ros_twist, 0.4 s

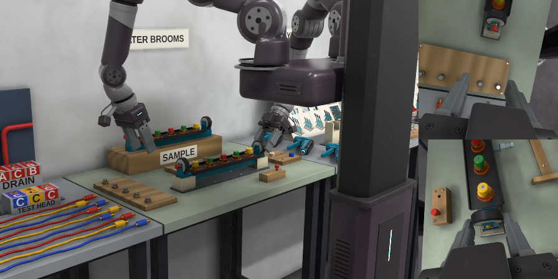R 383 -192 875, -2 66 -75, 100 0 -3, 49. L 385 309 959, -4 -38 -93, -100 -2 5, 60. Base. Camera -739 1107 1298, 71 -66 -23, -68 -73 0

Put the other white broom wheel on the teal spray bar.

right_twist: {linear: {x: -0.001, y: 0.000, z: 0.001}, angular: {x: 0.00, y: 0.00, z: 0.00}}
right_gripper: {position: 0.062}
left_twist: {linear: {x: 0.000, y: 0.000, z: 0.000}, angular: {x: 0.00, y: 0.00, z: 0.00}}
left_gripper: {position: 0.060}
cmd_vel: {linear: {x: 0.000, y: 0.000}, angular: {z: 0.000}}
